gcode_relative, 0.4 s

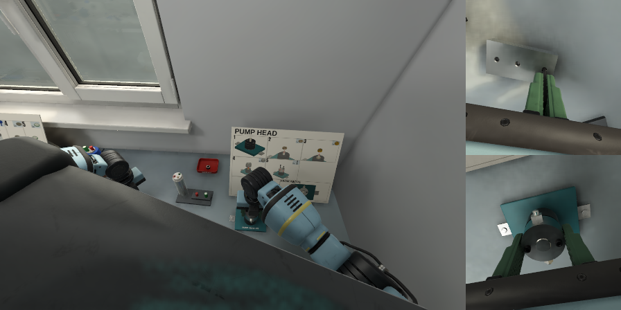R 386 76 64, 1 0 -100, 31 -95 0, 52. L 289 534 56, 2 6 -100, 94 -34 0, 4. Base. Head 22 48. Camera 83 30 721, 62 25 -74, 37 -93 0

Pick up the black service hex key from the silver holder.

T1 G91 G1 X0.9 Y0.2 Z-4.1 A0.0 B0.0 C0.0 S41.8
T2 G91 G1 X0.0 Y0.0 Z0.0 A0.0 B0.0 C0.0 S0.0
